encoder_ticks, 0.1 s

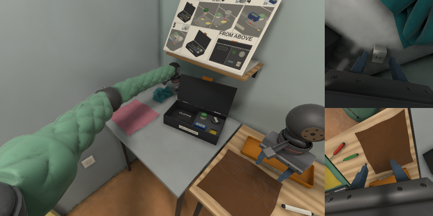R joints 96 59 -100 141 -93 84 -63, 501 -205 214, 0 0 -100, 58 82 0, 59. L joints 70 25 -68 49 77 -79 -50, 1051 239 40, 7 -20 -98, 94 33 0, 55. Torso joints 705. Base. Head 20 39. Camera 146 28 675, 72 27 -64, 35 -94 -1
3136,2723,906,3649,992,3007,1326,59,2840,2327,1271,2609,2925,1153,1475,55,705,0,0,2048,2279,2490

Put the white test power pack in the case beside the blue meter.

3136,2723,906,3649,992,3007,1325,59,2839,2319,1265,2594,2918,1150,1473,55,705,0,0,2048,2280,2489
